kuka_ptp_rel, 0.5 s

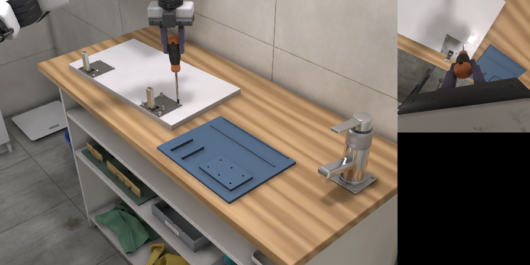R joints -55 103 88 64 79 97 107, 828 236 199, 0 0 -100, 89 -45 0, 31. Torso joints 609. Camera 481 -944 778, 27 78 -57, 94 -35 -4

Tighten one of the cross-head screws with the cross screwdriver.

PTP_REL {A1 1.07, A2 1.72, A3 3.16, A4 -1.65, A5 -2.63, A6 -1.49, A7 -61.19}
GRIP(21.7)
